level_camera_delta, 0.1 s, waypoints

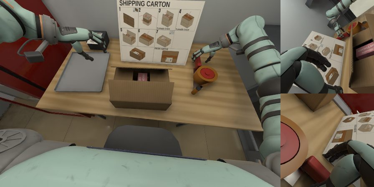R 352 420 420, 0 100 0, -99 0 15, 61, tips 13 2 104, 18 76 106, 3 76 105. L -161 243 281, 23 97 13, -84 26 -48, 44, tips 13 -11 104, 18 -68 105, 3 -68 105. Base. Camera 472, -1 90 44, 100 1 0

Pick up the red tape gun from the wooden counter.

R500532500500500500499t500500500i500499500 L500500500500500500499t500501500i500501500m500500501 B501499500
